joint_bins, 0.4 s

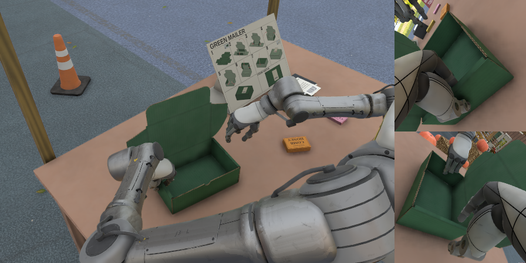R joints 20 42 -45 119 35 -51 -3, 557 -129 126, 24 4 -97, 49 86 16, 24, tips 14 23 134, 16 79 135, 7 47 79, -11 44 71. L joints 44 43 -61 87 89 -47 -72, 627 143 47, 26 -7 -96, 22 98 -1, 0, tips 16 -37 134, 18 -56 133, 7 -50 67, -11 -47 60. Torso joints 840. Base. Camera 24 559 938, 54 -51 -67, -69 -73 0

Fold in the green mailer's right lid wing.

103 121 156 140 100 115 174 60 128 128 128 128 128 128 128 128 128 128 128 128 128 128 128 127 128 128 127 0 128 128 128 128 128 128 128 128 128 128 128 128 128 128 128 128
